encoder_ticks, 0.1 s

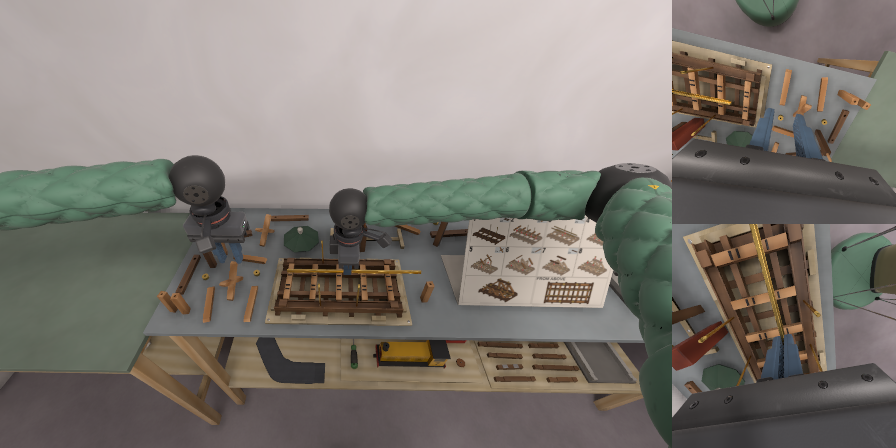R joints 81 34 -98 123 76 -84 0, 576 -15 1023, 0 -1 -100, -100 -1 0, 3. L joints 87 65 -93 137 84 -87 73, 529 257 1120, 0 0 -100, 0 100 0, 28. Torso joints 830. Base. Head 1 43. Camera 147 5 1594, 73 2 -69, 3 -100 0
2972,2431,933,3447,2916,1096,2050,3,3034,2789,992,3609,3006,1058,2873,28,830,0,0,2048,2064,2537

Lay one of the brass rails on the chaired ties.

2946,2384,919,3407,2885,1111,2064,0,3035,2787,993,3610,3007,1057,2875,28,830,0,0,2048,2063,2537
